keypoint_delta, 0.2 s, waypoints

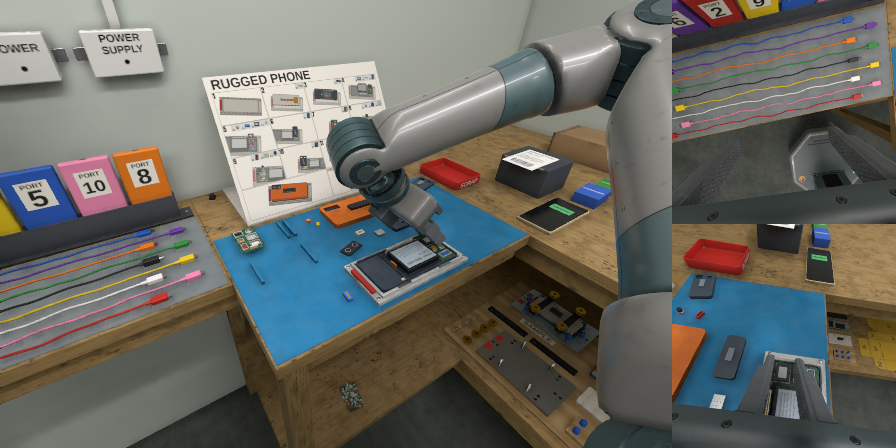R 174 351 487, 57 74 36, 53 0 -85, 29. L -454 158 236, 0 100 0, 88 0 47, 128. Base. Head -28 34. Camera 385, 0 56 83, 100 0 0

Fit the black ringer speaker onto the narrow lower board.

R500498500497502504502502496 L500500500 B500500500
